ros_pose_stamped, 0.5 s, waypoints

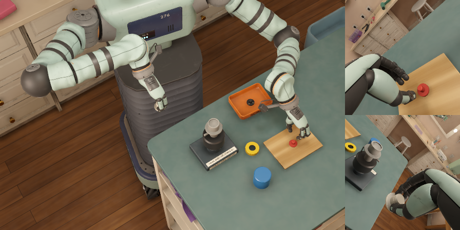R 374 -83 230, 0 0 -100, 99 17 0, 13, tips 13 26 104, 19 53 105, 4 51 105. L 549 313 70, 2 -1 -100, -89 -45 -1, 22, tips 12 -22 104, 18 -56 106, 4 -57 105. Camera 1239 -251 1565, -51 12 -85, 34 94 -7
right_pose: {position: {x: 0.3740, y: -0.0834, z: 0.2303}, orientation: {x: 0.645, y: 0.764, z: 0.000, w: 0.001}}
right_gripper: {position: 0.0134}
right_thumb: {thumb_x: 0.0132, thumb_y: 0.0259, thumb_z: 0.1042}
right_index: {index_x: 0.0185, index_y: 0.0528, index_z: 0.1049}
right_middle: {middle_x: 0.0036, middle_y: 0.0510, middle_z: 0.1053}
left_pose: {position: {x: 0.5492, y: 0.3134, z: 0.0700}, orientation: {x: 0.851, y: -0.525, z: 0.013, w: 0.001}}
left_gripper: {position: 0.0221}
left_thumb: {thumb_x: 0.0125, thumb_y: -0.0218, thumb_z: 0.1044}
left_index: {index_x: 0.0176, index_y: -0.0563, index_z: 0.1057}
left_middle: {middle_x: 0.0036, middle_y: -0.0566, middle_z: 0.1052}

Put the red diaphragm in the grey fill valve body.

right_pose: {position: {x: 0.3737, y: -0.0833, z: 0.2305}, orientation: {x: 0.645, y: 0.764, z: 0.003, w: -0.004}}
right_gripper: {position: 0.0005}
right_thumb: {thumb_x: 0.0137, thumb_y: 0.0378, thumb_z: 0.1011}
right_index: {index_x: 0.0169, index_y: 0.0457, index_z: 0.1034}
right_middle: {middle_x: 0.0033, middle_y: 0.0472, middle_z: 0.1037}
left_pose: {position: {x: 0.5546, y: 0.3153, z: 0.0584}, orientation: {x: 0.879, y: -0.476, z: 0.002, w: -0.003}}
left_gripper: {position: 0.0222}
left_thumb: {thumb_x: 0.0126, thumb_y: -0.0216, thumb_z: 0.1044}
left_index: {index_x: 0.0176, index_y: -0.0560, index_z: 0.1056}
left_middle: {middle_x: 0.0037, middle_y: -0.0553, middle_z: 0.1052}
